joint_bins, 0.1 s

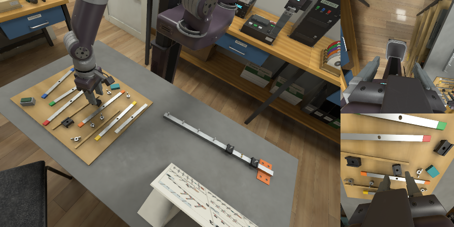R joints 111 46 25 80 1 30 47, -94 -603 60, 1 0 -100, -36 93 -1, 43. L joints -29 9 3 114 0 54 29, 348 25 322, 0 0 -100, 0 -100 0, 94. Torso joints 807. Base. Camera 323 -825 593, -22 54 -81, 81 56 16

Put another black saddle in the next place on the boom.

129 129 128 127 128 128 127 117 128 128 128 128 128 128 128 255 128 128 128 128
